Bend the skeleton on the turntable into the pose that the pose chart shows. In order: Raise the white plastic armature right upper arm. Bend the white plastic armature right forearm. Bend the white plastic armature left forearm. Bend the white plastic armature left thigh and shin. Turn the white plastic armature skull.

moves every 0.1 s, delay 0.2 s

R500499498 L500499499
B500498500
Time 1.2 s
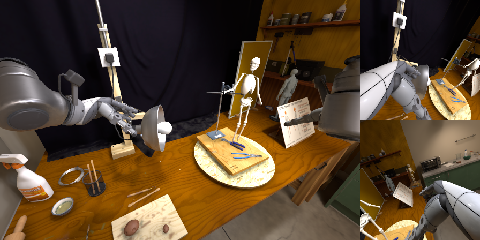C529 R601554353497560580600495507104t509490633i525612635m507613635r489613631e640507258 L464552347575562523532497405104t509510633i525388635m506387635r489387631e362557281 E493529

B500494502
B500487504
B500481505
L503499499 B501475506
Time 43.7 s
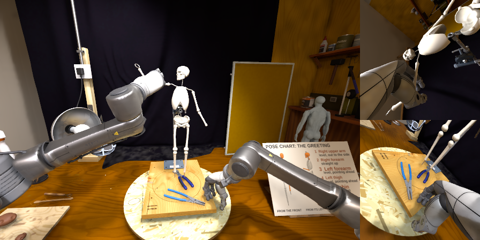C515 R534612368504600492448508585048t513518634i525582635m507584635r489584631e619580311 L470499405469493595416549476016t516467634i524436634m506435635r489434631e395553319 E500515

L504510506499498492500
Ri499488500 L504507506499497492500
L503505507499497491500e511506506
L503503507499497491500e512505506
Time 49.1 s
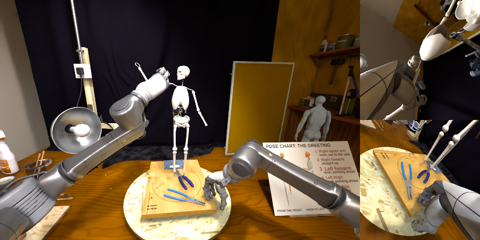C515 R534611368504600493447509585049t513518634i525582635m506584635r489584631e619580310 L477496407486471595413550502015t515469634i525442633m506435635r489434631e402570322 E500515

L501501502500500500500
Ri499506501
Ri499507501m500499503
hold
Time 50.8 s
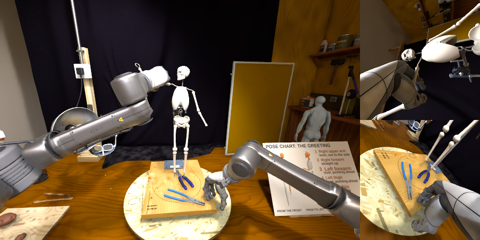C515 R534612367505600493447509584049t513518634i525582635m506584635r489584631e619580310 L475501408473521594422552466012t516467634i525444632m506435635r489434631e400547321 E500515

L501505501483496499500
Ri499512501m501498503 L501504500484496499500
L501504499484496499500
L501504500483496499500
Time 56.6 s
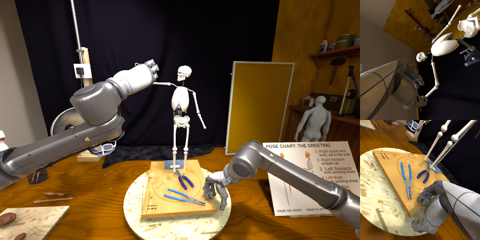C515 R534611367503600492448508585049t513518634i525585636m506583635r489584631e620580310 L467491386482475595407537492030t515472634i525427636m506426635r489425631e382554310 E500515

hold
Ri499497501 L501499504499500500500
Rm500505501 L499496509498500500500
L498494513497499501500
Ri499496501 L498495515
L499495516499500500500
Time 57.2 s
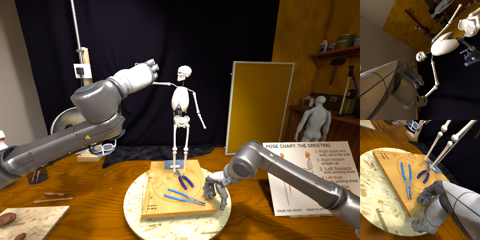C515 R534611367503600492448508585049t513518634i525585636m506583635r489584631e620580310 L466491388482476595407537491030t515472634i525427636m506426635r489425631e383553310 E500515

L500497516
Ri499496500 L503497511500500502500
Ri499495500m500505500 L508496505500499505500
Rm500506501 L510496501500498506500
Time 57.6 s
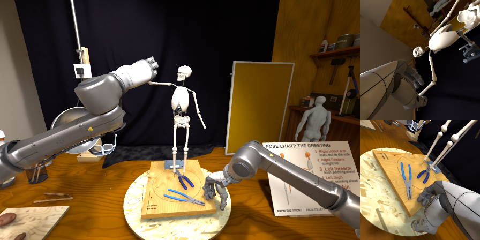C515 R534611367503600492448508585049t513518634i525585636m506583635r489584631e620580310 L465488394481478596407536490030t515472634i525427636m506426635r489425631e384551311 E500515

L509497499500498506500
L507498499500499505500
hold
Ri499495502m501506502 Lt501495499
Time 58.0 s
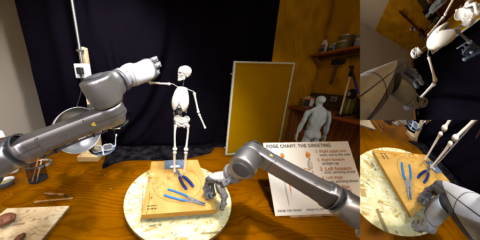C515 R534612367503600492448508585049t513518634i525585635m506583635r489584631e620580310 L468487395480477595405529488033t514476635i525427636m506426635r489425631e385546311 E500515

Lt501494499
Ri499494502 L504499500
L505499500500499502500t501493499
L508499499500498504500t501493499
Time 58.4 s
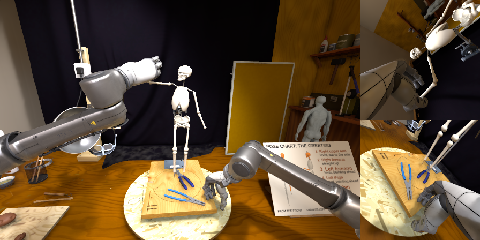C515 R534611367503600492448508585050t513518634i525584635m506584635r489584631e620580310 L468487395481477595405527487033t514476635i525427636m506426635r489425631e385545311 E500515

L511499499500498506500t501492499
L514499499500498508500
L515500500500498510500t501492499
L515501500500497510500t501492499
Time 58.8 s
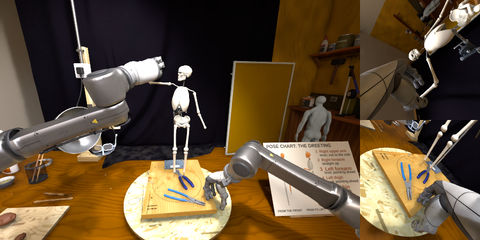C515 R534611367503600492448508585050t513518634i525584636m507584635r489584631e620580310 L470486395480475595403521485032t514475635i525427636m506426635r489425631e386542311 E500515

L513502500499497508500
L511502500499499506500t502492498
Ri500494500m500504502 L508501501500500504500
L506501501
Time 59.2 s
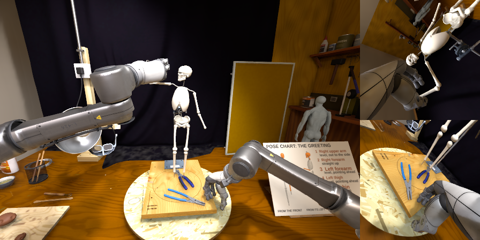C515 R534611367503600492448508585050t513518634i525584636m507585635r489584631e620580310 L475486395480472594402507481031t515473635i525427636m506426635r489425631e388535311 E500515

Rm500503502 Lt501493499
Ri499494500 Lt501493499
hold
Rt500503500i500495500m500498501r500496500 L501501499499500498500
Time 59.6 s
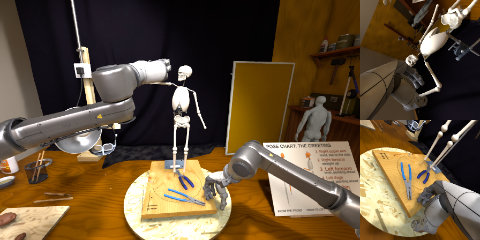C515 R534611367504600492448508585049t513518634i525584635m507584635r489584631e620580310 L475486395480472594402506481029t515472634i525427636m506426635r489425631e389535311 E500515

Rt501506500i500492500m500493500r500493500 L496501497497499495500
Rt502509500i500489500m500490500r500490500 L495502492497499494500
Rt502511500i499489500m499489500r500489500 L500504485t500498499e495500496
R503520496t501509500m499490500r500495500 L505506477499498499500e495497496
R499513499t500502500i498489500m500496500r500495500 L508509469499497499500t499505501e496498497
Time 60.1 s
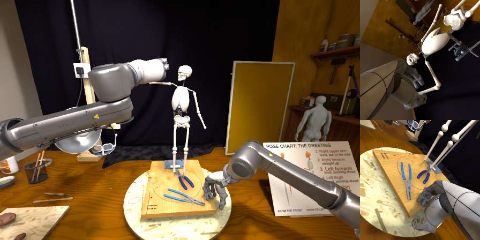C515 R534612367504600492448508585041t514523634i526583635m507578635r489578631e619580310 L473487393478476594403511480024t516467633i525427636m506426635r489425631e387535310 E500515

R497503501t500502500i499489500m500497500 L503517466497497498500t499506501e493501495
R498491500496499496500i499489500 L494527467493497497500e488503491
R500475499496500501500t501509498i499498500m500497500 L487534470487497496500e484501487
R502459499496502508500t502524493i499493498m500492498 L483537475481497496500e483496484
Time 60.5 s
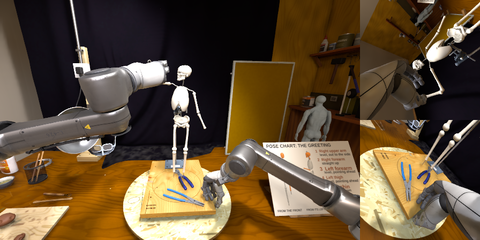C515 R532611367505599489448512585026t515530634i525576635m507570635r489570631e616579311 L474492380474478594404513477027t515469634i525427636m506426635r489425631e384534307 E500515

R505454500494504515500t504534486i498487495m500489496 L483541483477498497500e483495483
R508455503492505520500t499493502i501499501m500502501 L485545492476499498500e486497485
R511458507491507522500i501503502 L487547499476500499500
R513459509490507522500 L489548502477501500500
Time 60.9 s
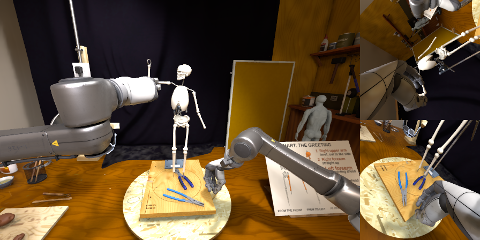C515 R533597367494598483449511585000t519551628i524565633m506562633r489569631e618574311 L468509370471504596405511470029t515472634i525427636m506426635r489425631e377533300 E500515

R513459508489508522500 L489548503479503500500
R513459508489508521500 L488547503481505500500
R512459508489509521500 L487548502484506500500
R511459508489510521500 L486548502488507500500
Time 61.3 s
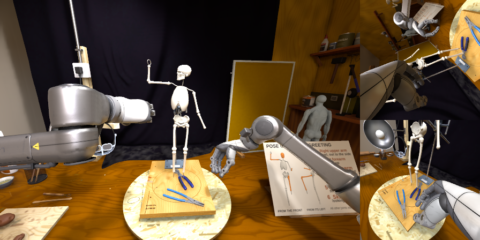C515 R536578370461587471455509589018t516533634i525568635m506568636r489569631e620575309 L462532370472535589405502470029t515472634i525427636m506426635r489425631e371534294 E500515

R511458508489510521500 L485548503491508499500
R511458509489511520500 L484548503493508499500
R507460514489512520500 L484549503495507499500e486518484
R501464521489512520500 L484549503496506499500e489516486
